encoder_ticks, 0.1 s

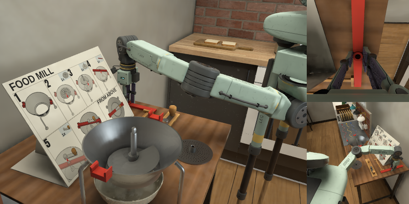R joints 23 108 93 69 71 93 -29, 548 -525 21, 0 0 -100, -89 -45 0, 25. Torso joints 546. Base. Camera 1091 298 497, -58 -69 -44, -78 62 4
2309,3280,3112,2834,2861,3110,1720,25,546,0,0,2048

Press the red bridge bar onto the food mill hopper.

2306,3307,3093,2822,2843,3140,1726,0,546,0,0,2048
